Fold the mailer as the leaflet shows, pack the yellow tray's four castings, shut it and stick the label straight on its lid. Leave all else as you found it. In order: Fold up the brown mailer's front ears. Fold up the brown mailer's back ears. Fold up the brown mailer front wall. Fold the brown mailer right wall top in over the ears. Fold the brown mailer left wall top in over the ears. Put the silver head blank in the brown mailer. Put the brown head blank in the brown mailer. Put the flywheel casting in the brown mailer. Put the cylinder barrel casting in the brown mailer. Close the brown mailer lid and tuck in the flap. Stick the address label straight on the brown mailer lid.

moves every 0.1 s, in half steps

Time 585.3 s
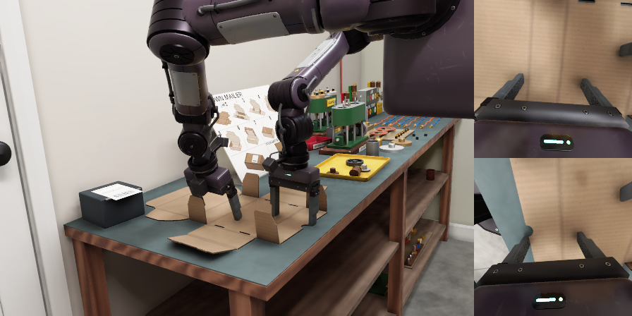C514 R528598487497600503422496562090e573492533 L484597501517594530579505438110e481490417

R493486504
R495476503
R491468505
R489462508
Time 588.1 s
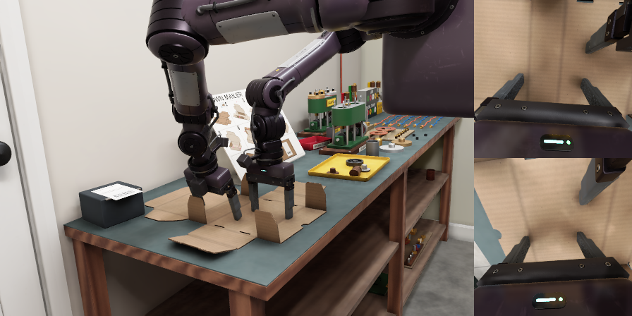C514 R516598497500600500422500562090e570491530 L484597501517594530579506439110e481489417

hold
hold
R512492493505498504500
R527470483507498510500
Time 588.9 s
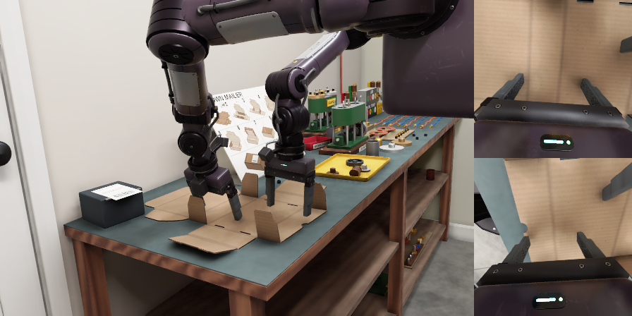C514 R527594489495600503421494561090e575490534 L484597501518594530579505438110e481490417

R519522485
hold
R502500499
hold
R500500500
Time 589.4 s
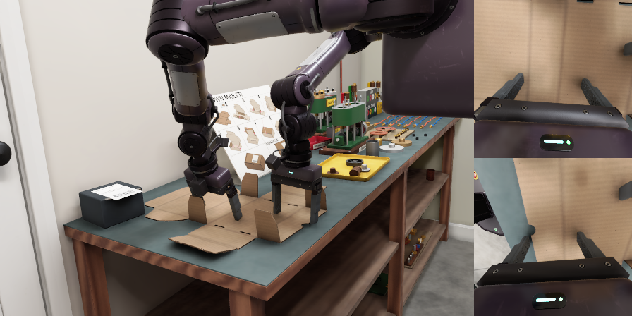C514 R529597487495600503421494561090e575492534 L484597501518594530579505438110e481490417

R500506500502500499500e493500495 L503520496
R500512500e493502495 L503524496
R497508504e496500497 L503526496
R494504505 L503526496503500505500
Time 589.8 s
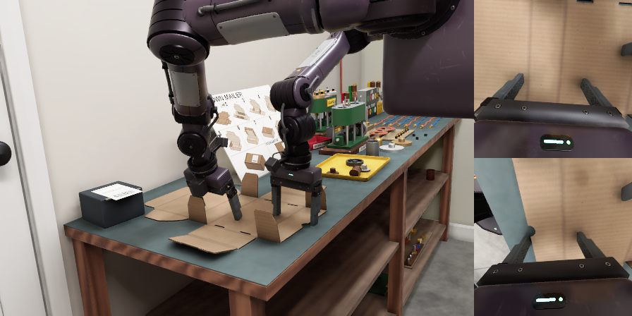C514 R529598487496600503421495561090e574492533 L484597501518594530579504438110e481490418

R488504511
R482502516
R485502515
R488500511
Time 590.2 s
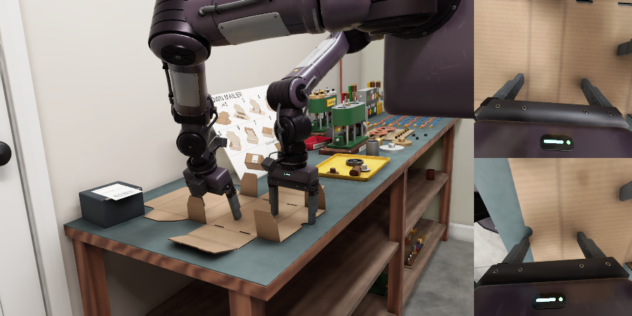C514 R528598488497600502421496561091e573492533 L484597501518594530579504439110e481490418

R489494508
R489490506
R491484505
R489480506
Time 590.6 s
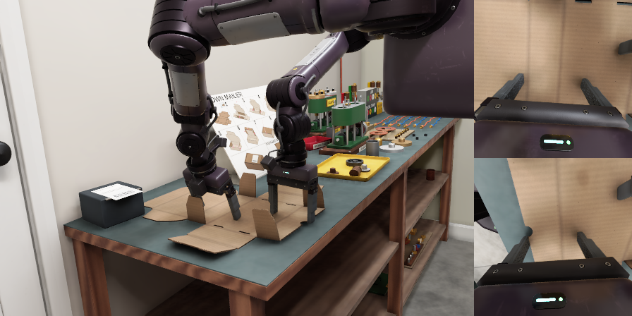C514 R528597489497600503421496561091e573491533 L483597501518594530579504439110e481490418

R489476506
R488476507
R489484506
hold
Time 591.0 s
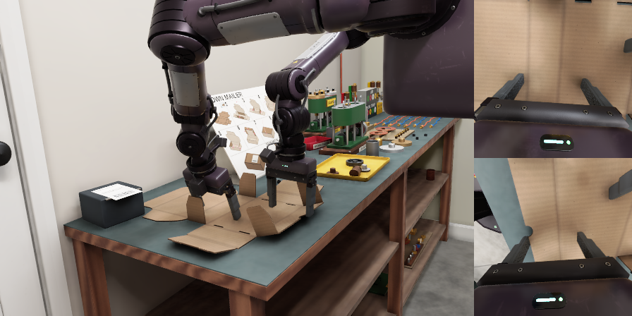C514 R527593489497600504420495560091e574489533 L483597501518594530579504439110e481490418

hold
R489486508500500504500
R484478513500498504500
R481474512
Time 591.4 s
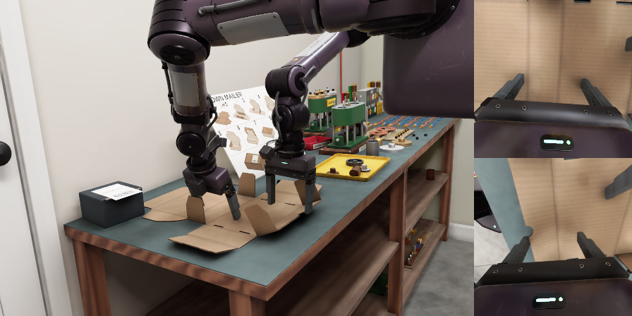C514 R526591490496600504420495559091e574488534 L483597502518594530579505439109e481490418

R479474511 L508526494
R477476512
R477478512
R496488500
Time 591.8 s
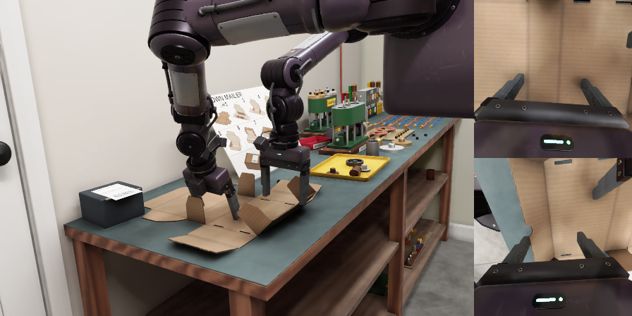C514 R523587492496600503420495559090e574485534 L483597502518594530579505439109e481490418

R517500484
R526518480
R525534482e495516494
R517540489
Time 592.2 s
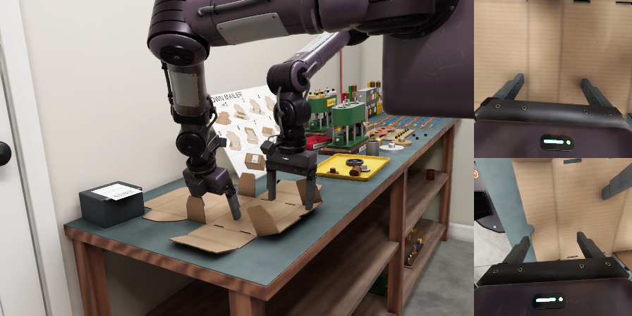C514 R527591489495600504420494560090e575487534 L483597502519594530579504439110e481490418

R509536495
R505522497
hold
hold
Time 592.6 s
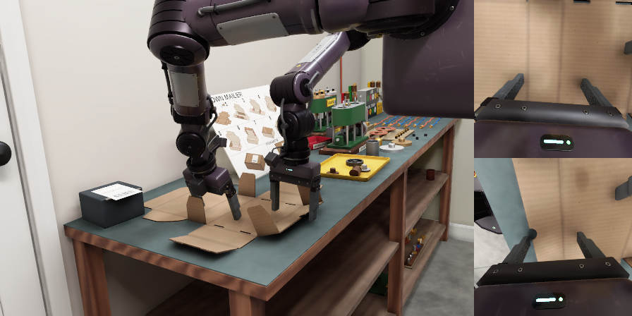C514 R528596488495600504420494560090e574490534 L483597502519594530579504438110e481490418

hold
R493502508500498500500
R486502516
R489492513499498498500
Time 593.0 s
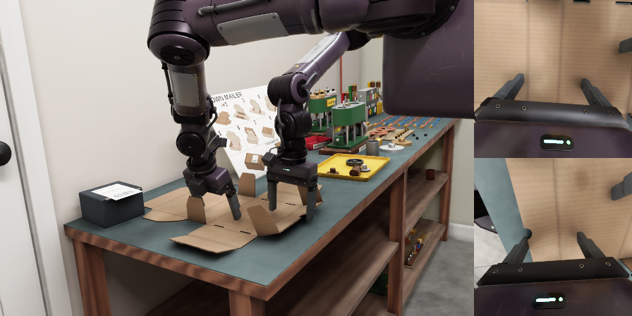C514 R527596490495600503419494559090e574490534 L483597502519594530579504439110e481490418

R491480509
R488474511
R486474512
R482474514
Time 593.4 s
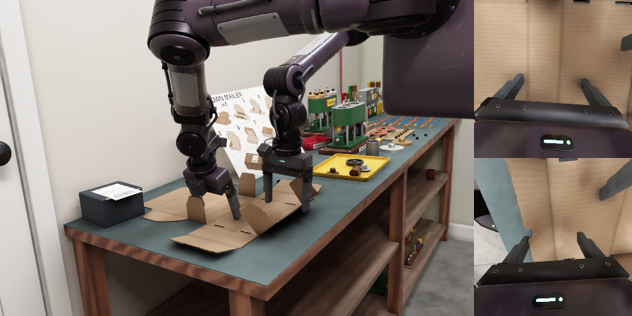C514 R524591492496600503419495558090e575487534 L483597502519594530579504439110e481490418

R479476516
R474480520
R467488524
R464510526
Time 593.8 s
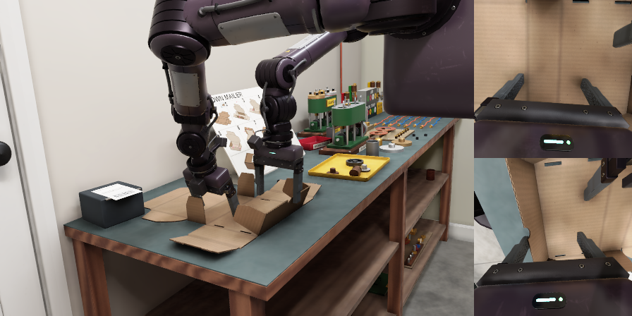C514 R519587496496600503419495558090e574485534 L483597502518594530579505439109e481490418

R466536525
R478550518499502498500
R488552511497502495500e481526481
R496542505497500495500
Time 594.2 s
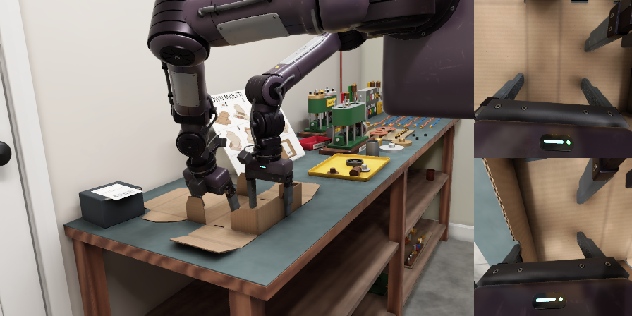C514 R515597499500600501419499559090e571490531 L483597502519594530579504439110e481490418

R498530501
R499516503500500500500
hold
hold
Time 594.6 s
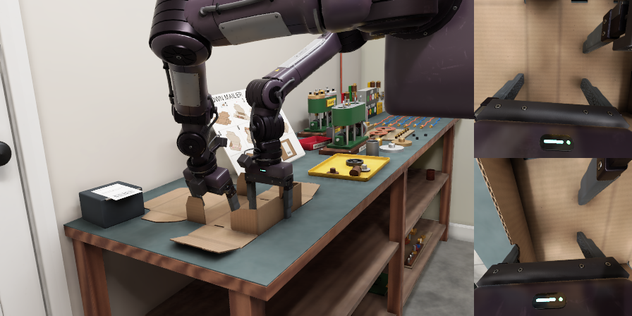C514 R515598499499600501419498558090e570491530 L483597502518594531579505439109e481490418

R508516498498504496500 L515524494502504504500
R515514494498508496500 L521522493503508505500
R520514492498508496500 L528518492503510505500
R522514491497508495500 L528518492500508504500
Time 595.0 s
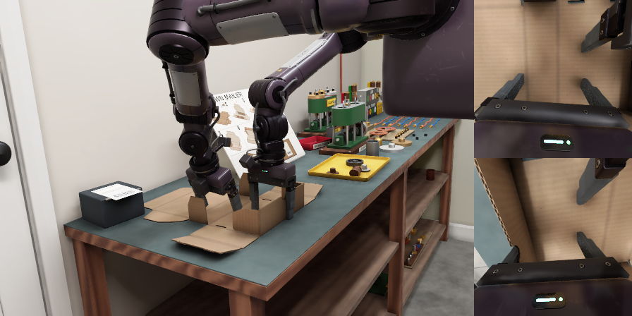C514 R517598497498600502421497561090e571491531 L486597501519594530576505435109e481490418

R517514493 L522518495
hold
R508514498
L510516497504500503500
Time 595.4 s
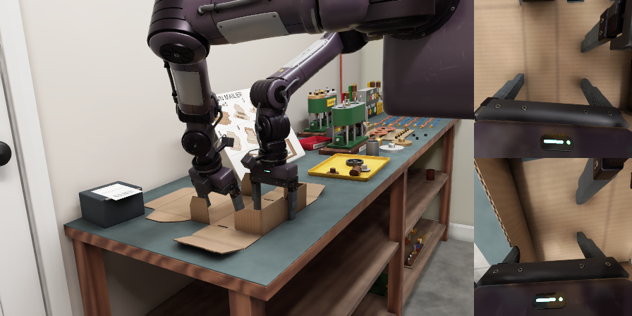C514 R518599497498600502422497562090e572492531 L487597501519594529575505434109e481489418

hold
L507514496504498503475
R502514499497496495500 L496496493501488502500
R496516500497490495500 L484478491499478503500
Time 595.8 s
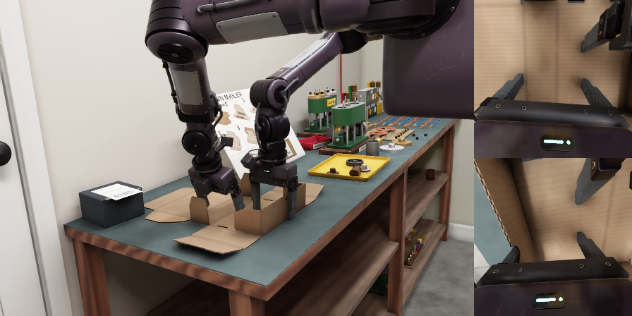C514 R517598497498600502421497561090e571492531 L486596500517594530579506438110e481489417

R497516499497490495500 L476476488491482509500
L477486483479494511500
L479496482473500512500
R508516498495500496500 L476498481471500513500
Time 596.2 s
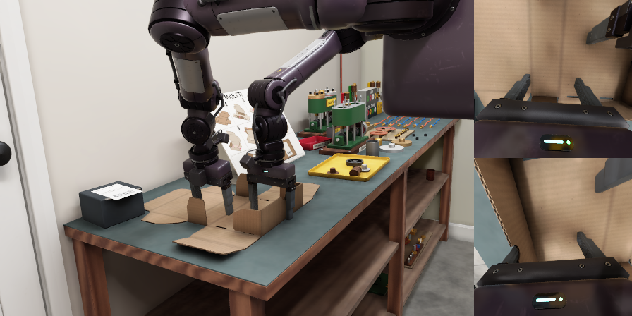C514 R516599497498600502419497558090e571491530 L480593496507599516581504442084e482485420

L477500478471500513500
L476498476474500511500
L477498474483500507500
L481498472
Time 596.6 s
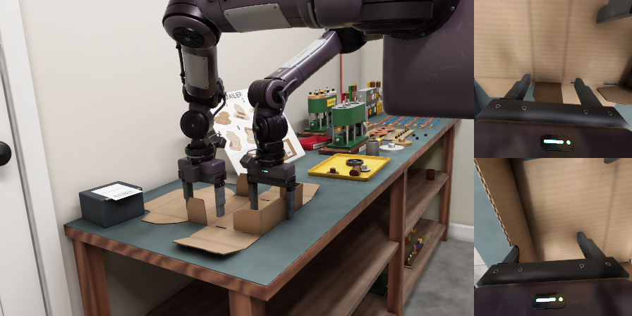C514 R516599497498600501419497558090e571491531 L475593491500600500581500442084e486484428

L492492477
L506484486
L515480490
L520476487
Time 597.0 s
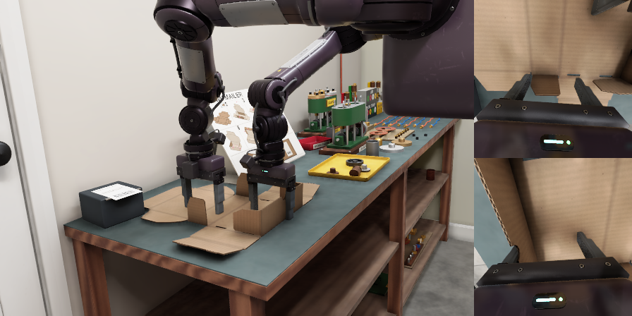C514 R516599497498600501419497558090e571491531 L476589488500600500581501442085e484481424

L530474480
L534474475
L538478473
L540484472
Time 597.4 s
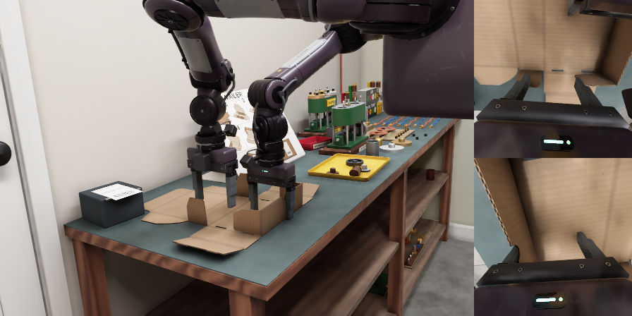C514 R516599497498600501419497558090e571491531 L484584482500600500581500442084e481477418

L538494473
L539502475
L537510476
L533514476
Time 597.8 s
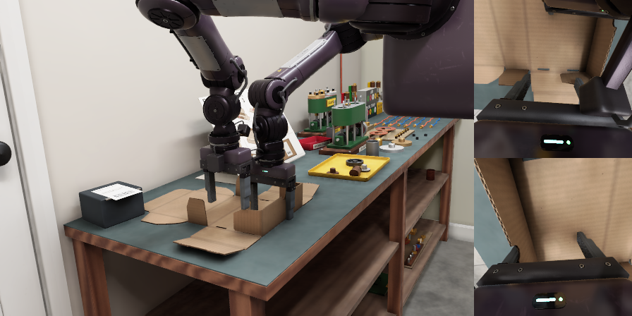C514 R516599497497600501418497557090e571491531 L491583477499600501581501442083e480476414

L526514482
L516514487
hold
hold
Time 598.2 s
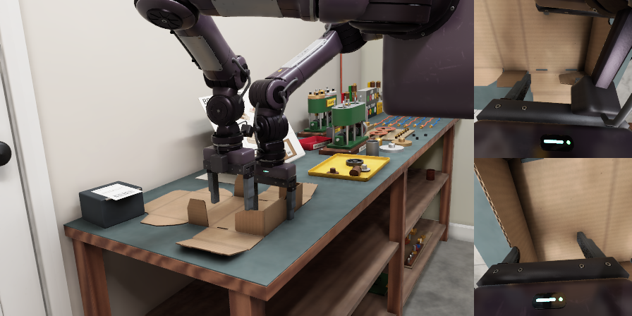C514 R516599497497600501418497557091e571491531 L493584476500600501581501442083e479477413

R505518502 L495486494496488497460
R505522502 L481462494494474497460
L471462504494466497460
L474482502493464495460
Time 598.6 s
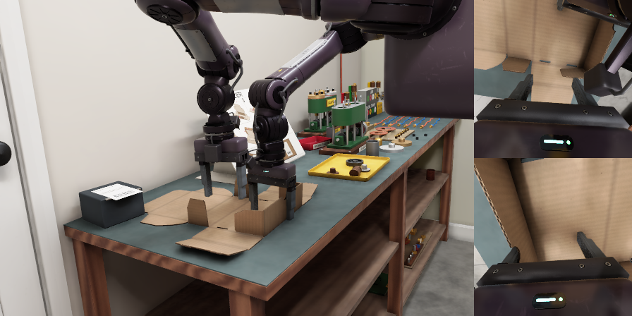C514 R516599497498600501418497557091e571491531 L489577475503600496591496459067e479475412

L475494504493464495460
L474496502491464496470
L474496502491464496500
L475496504493464495500
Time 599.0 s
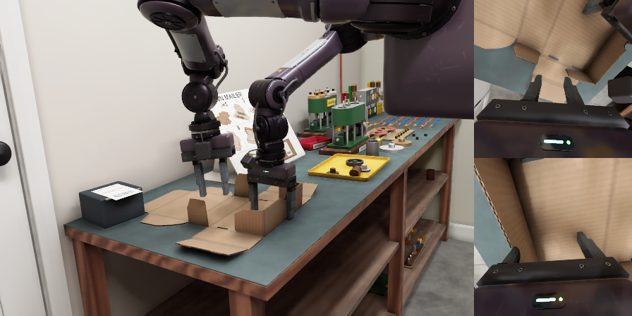C514 R516599497498600501418497557091e571491531 L483576476508599491599491487034e480477414

L475498504493464495500
L476498506493464495500e509496522
L479500507491464496500e513492529
L481500510491464496500e510502527
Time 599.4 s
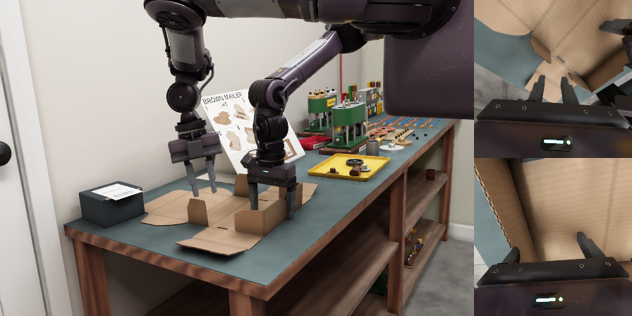C514 R516599497498600501418497557091e571491531 L478576477515598488598487515030e481477418

L483502511493464495500
L483504511493464495500e512508527
L484506513491464496500e516508535
L483504516492464497500e518512534
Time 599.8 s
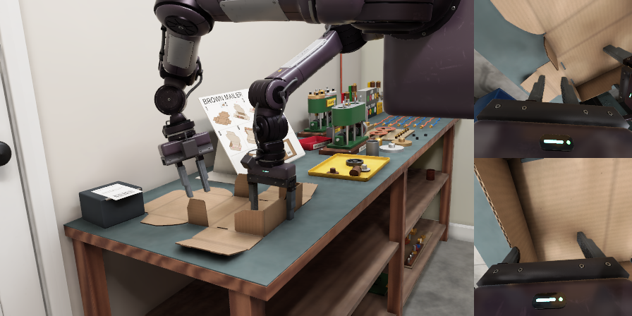C514 R516599497498600501418497557091e571491531 L474577480522597488589485543030e484479424

L486504516493466495500
L486504516493464495500
L487506514491464496500e525516539
L485504515493464495500e527514538
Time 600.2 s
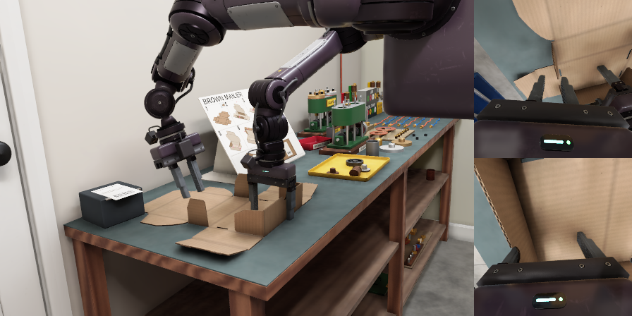C514 R516599497498600501418497557091e571491531 L471578483529595489573486567030e489483432

L487504514493464495500e528520535
L490510512491466496500e528522535
L495520512494472497500
L500530509496478497500
